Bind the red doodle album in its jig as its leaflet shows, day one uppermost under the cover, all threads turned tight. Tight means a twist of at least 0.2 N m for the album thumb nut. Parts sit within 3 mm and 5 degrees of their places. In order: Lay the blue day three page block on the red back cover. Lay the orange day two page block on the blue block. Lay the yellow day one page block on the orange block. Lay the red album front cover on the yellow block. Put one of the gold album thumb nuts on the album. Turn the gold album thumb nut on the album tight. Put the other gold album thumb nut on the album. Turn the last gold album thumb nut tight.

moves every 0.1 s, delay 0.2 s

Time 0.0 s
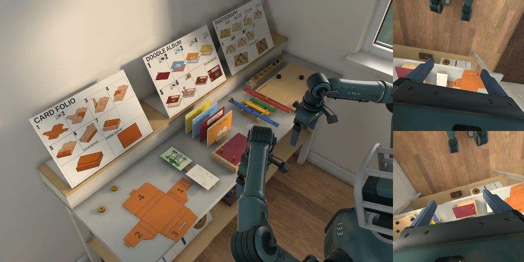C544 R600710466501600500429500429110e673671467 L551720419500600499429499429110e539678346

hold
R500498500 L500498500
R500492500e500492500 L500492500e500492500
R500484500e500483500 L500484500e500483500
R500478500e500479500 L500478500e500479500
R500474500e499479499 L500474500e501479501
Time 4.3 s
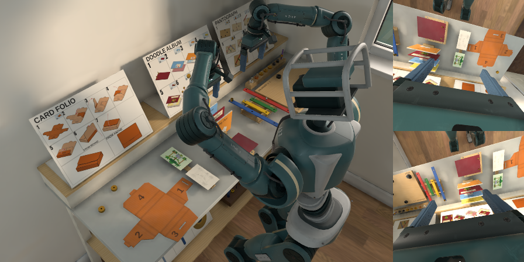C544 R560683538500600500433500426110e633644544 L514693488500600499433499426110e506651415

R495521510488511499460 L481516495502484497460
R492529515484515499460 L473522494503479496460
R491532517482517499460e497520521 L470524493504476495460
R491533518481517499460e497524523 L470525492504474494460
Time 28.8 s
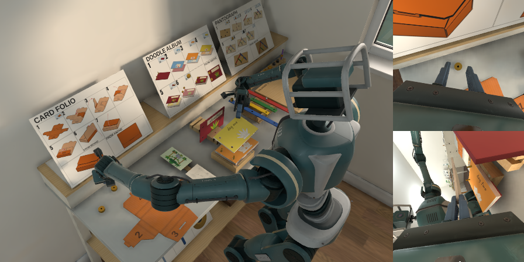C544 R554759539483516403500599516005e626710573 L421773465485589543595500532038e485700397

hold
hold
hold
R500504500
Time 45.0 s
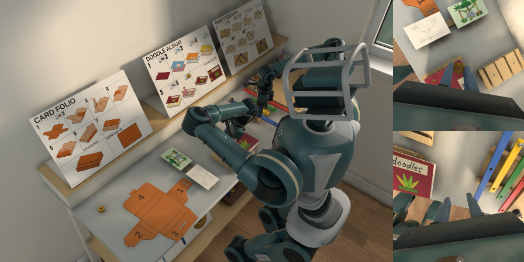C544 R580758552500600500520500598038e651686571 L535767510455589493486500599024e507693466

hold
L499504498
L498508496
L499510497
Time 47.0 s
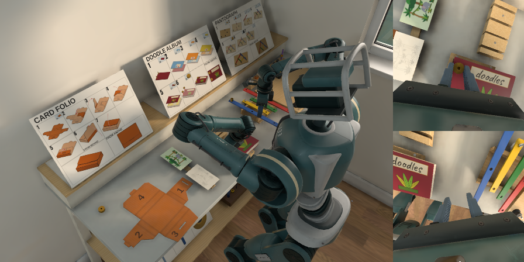C544 R580758552500600500520500598038e651686570 L535773509463589527559500581024e499691456

L500501500500500500510
L500501500500500500509
L500500500
hold
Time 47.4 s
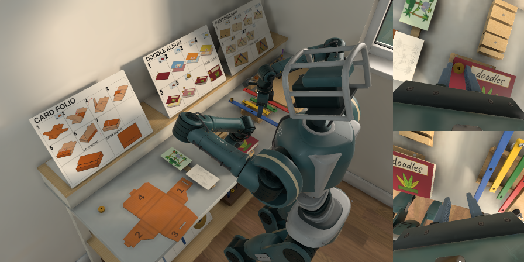C544 R580758552500600500520500598038e651686570 L535773509464589527559500580033e499691456

L500500500499497498500
L499501500494481488500
L499502500489465477500
L500503500490458471500
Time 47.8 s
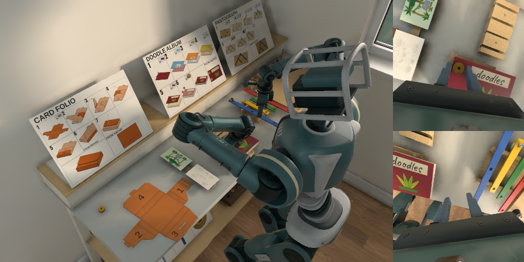C544 R580758552500600500520500598038e651686570 L535773509465591523555500584033e499691456

L500503499495456471500e486520482
L500502499499456482500
L500500500500459494467
L500500501500476499500
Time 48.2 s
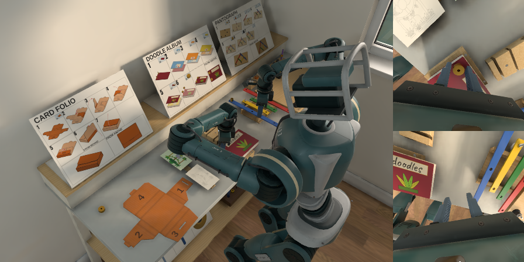C544 R580758552500600500520500598038e651686571 L534774509498600500493500600033e494699451

L500500501500492500500
L500500500
hold
hold
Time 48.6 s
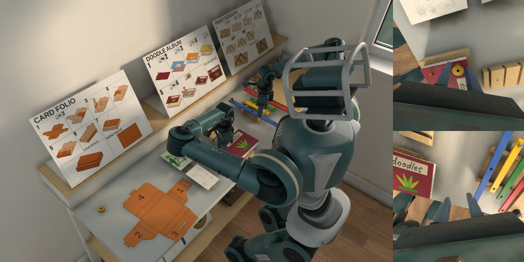C544 R580758552500600500520500598038e651685571 L535774509500600499463501593031e493700449

hold
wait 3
L500500500500523500500
L500500500500546501500
L500500500501555501500
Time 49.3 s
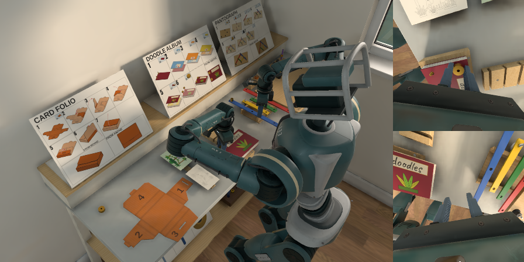C544 R580758552500600500520500598038e651685571 L535774509500600499463501593025e493700449

L500500500500555500500
L500500501500555500500
L500500501500555500500
L500500500500555500500e501497501
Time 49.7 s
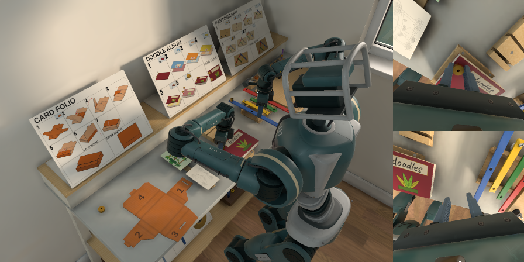C544 R580758552500600500520500598038e651685571 L535774509500600500538500593025e493701449

L501500500500554500500
L501500500500555501500
L501500500500555500500
L501500500500555500500
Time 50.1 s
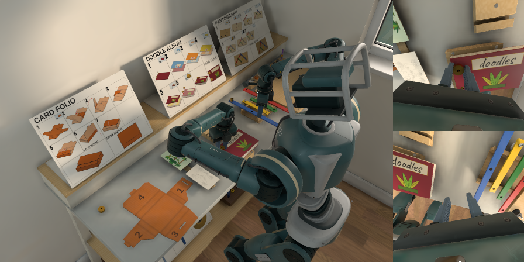C544 R580758552500600500520500598038e651686570 L535774509500600500594500535025e493701450

L500500500500555501500
L500500500500555500500
L500500499500555500500
L500500499501554501500e501497501
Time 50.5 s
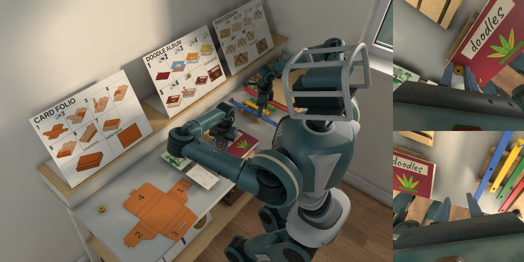C544 R580758552500600500520500598038e651686570 L535775509500600500589500454025e493702450

L500500499500555500500
L500500500500555500500
L500500500500555500500
L500500499500554501500
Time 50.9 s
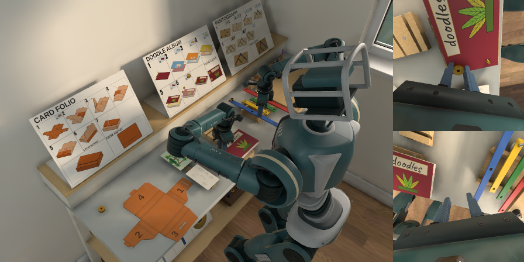C544 R580758552500600500520500598038e651686570 L535775509500600499526499403024e493701449

L500500499500555501500
L499500500500555500500
L499500500500554500500e500499500
L499500500500555501500
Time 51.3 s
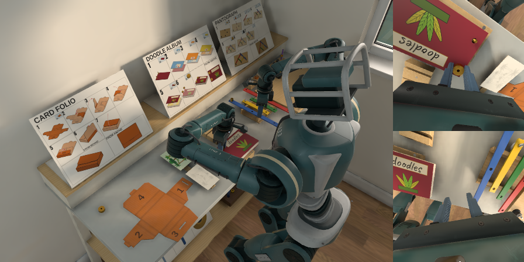C544 R580758552500600500520500598038e651686570 L535775509500600500446500416024e493702449

L499500500500555501500
L499500500500555500500
L499500500500551501500
L500500500500532501500
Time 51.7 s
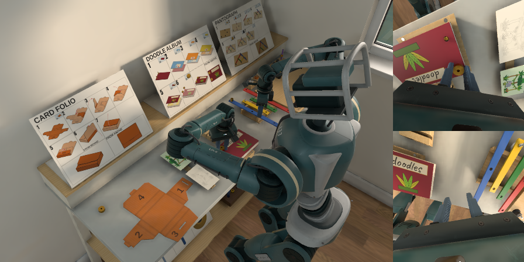C544 R580758552500600500520500598038e651685571 L535775509500600500401500483024e493702449

hold
L500500500
hold
L500500500500500500510
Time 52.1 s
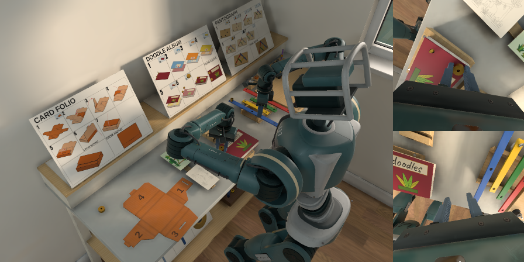C544 R580758552500600500520500598038e651685571 L535775509500600500405500532024e493702449

L500500500500500500509
hold
hold
L500500500500497500509
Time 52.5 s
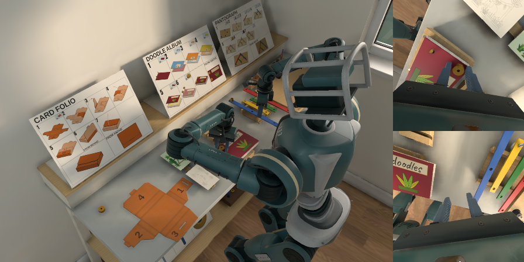C544 R580758552500600500520500598038e651685571 L535775509500600500405501532033e493702449

L500500500500478500500
L500500500500457500500e500497500
L500500500500448500500
L500500501500446500500
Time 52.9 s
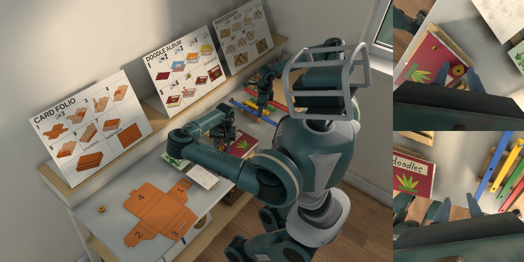C544 R580758552500600500520500598038e651685571 L535775509500600500400500509042e493703449

L500500501500446500500
L500500500500446500500e501497501
L500500500500446499500
R500500500 L501499500500445499500
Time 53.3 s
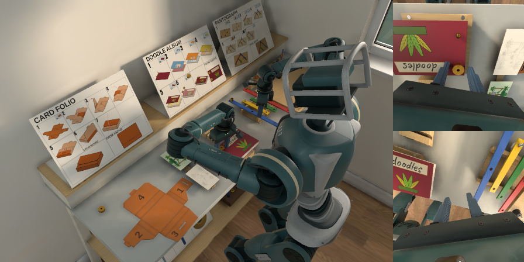C544 R580758552500600500520500598038e651685571 L535775509500600500425500434042e493702449

L500499500500445500500
L500500500500446500500
L500501500500446500500
L500500500500446500500
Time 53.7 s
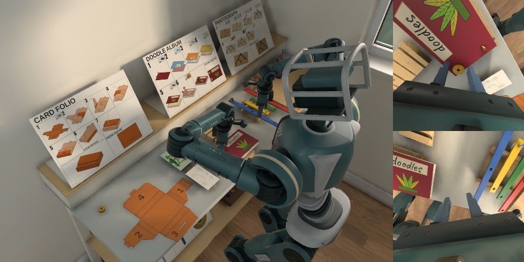C544 R580758552500600500520500598038e651686570 L535774509500600499498499400042e493701449

L500500500501446500500e500496500
L500500500501446500500
L500500500500446499500
L500500500500446499500
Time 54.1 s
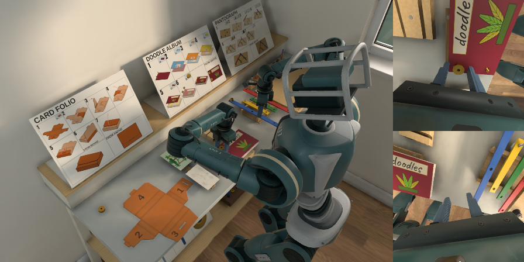C544 R580758552500600500520500598038e651686571 L535774509500600500572500430042e493701449

L500500500500446500500
L500500500500446500500
L500500500500446500500e501496501
L500500500500446500500
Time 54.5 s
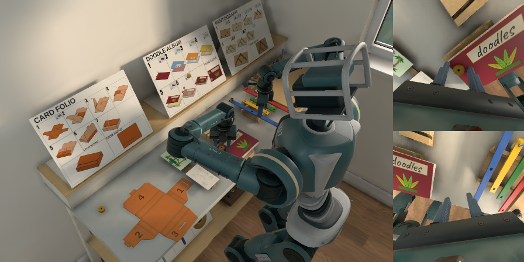C544 R580758552500600500520500598038e651685571 L535774509500600500600500505042e493701449

L501500500500446500500
L500500500500446500500
L500500500500445499500
L500500500500449499460
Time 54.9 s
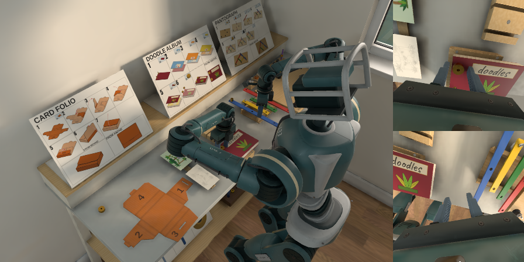C544 R580758552500600500520500598038e651686571 L535775509500600500565500576042e493701450

L500500500500469500460
L500500500500489501463
L500500500
L500500500500500500500
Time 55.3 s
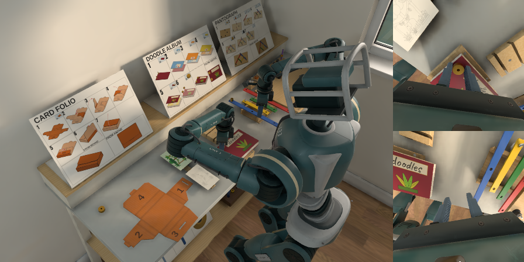C544 R580758552500600500520500598038e651686571 L535775509500600500511500599026e493701449

hold
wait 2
L500500500500524500500
L500500500500547500500e500499500
L500500500500554500500
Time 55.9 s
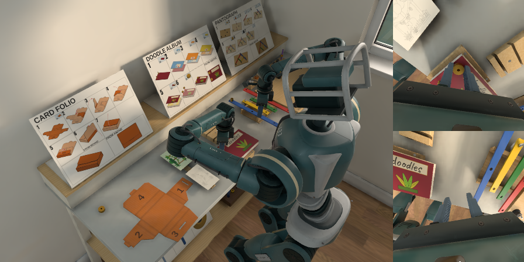C544 R580758552500600500520500598038e651686571 L535775509500600500516500599025e493701449

L500500500500554500500
L500500500500555500500
L500500500500556500500
L500500500500555500500
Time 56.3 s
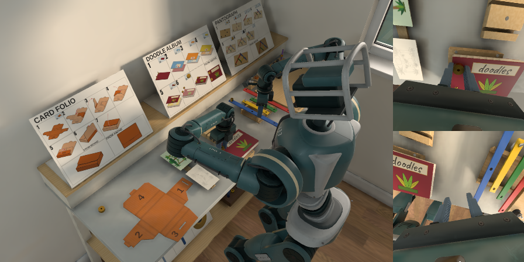C544 R580758552500600500520500598038e651685571 L535775509500600500583500556025e493701449

L500500500500555501500e500498500
L500500500500555501500
L500500500500555501500
L500500500500556500500
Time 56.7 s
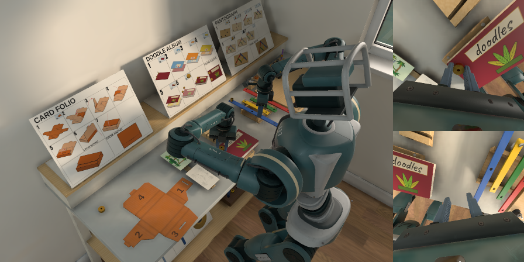C544 R580758552500600500520500598038e651685571 L535775509500600500597500476025e493701449

L500500500500555500500
L500500500500555501500
L500500500500555501500
L500500500500555500500e501496501
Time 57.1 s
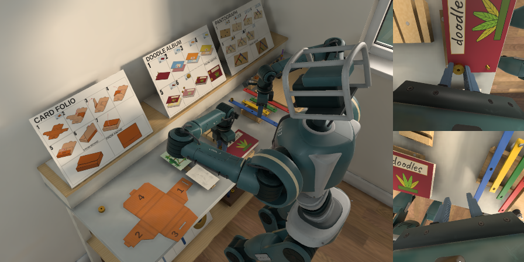C544 R580758552500600500520500598038e651685571 L535775509500600500547500412025e493702449

L500500500500555500500
L500500500500555500500
L500500500500556500500
L500500500500555500500
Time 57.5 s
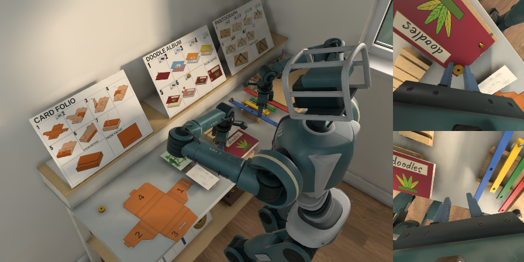C544 R580758552500600500520500598038e651686570 L535775509500600500466500406025e493701449

L500500500500555501500
L500500500500555501500
L500501500500555500500
L500501500500555500500e500498500
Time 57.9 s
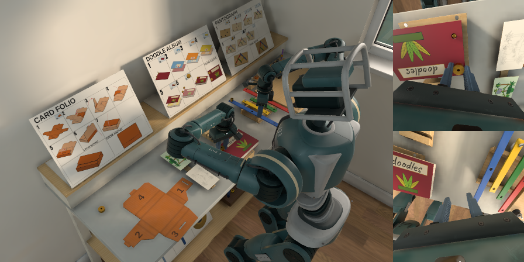C544 R580758552500600500520500598038e651686570 L535775509500600500407500462025e493702449

L500500500500552501500
L500500500500532501500
L500500500500511500500
hold
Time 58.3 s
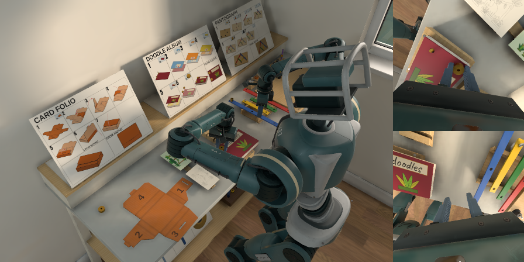C544 R580758552500600500520500598038e651686571 L535775509500600500407500537025e493702449

hold
L500500500500500500510
L500500500500500500508
hold
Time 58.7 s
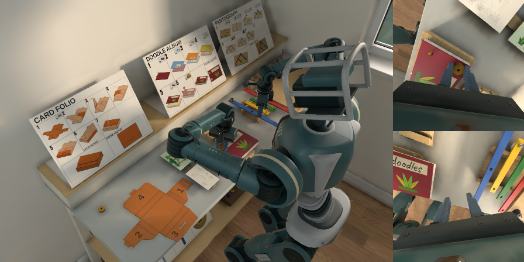C544 R580758552500600500520500598038e651686571 L535775509500600500409500541025e493702449

hold
L500500500500496500509
L500500500500477500500
L500500500500456500500
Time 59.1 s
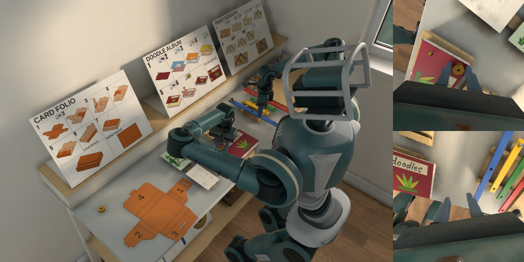C544 R580758552500600500520500598038e651686571 L535775509500600500408500540033e493702449

L500500500500446500500
L500500500500445500500
L500500500500445499500e501497501
L500500500500445499500
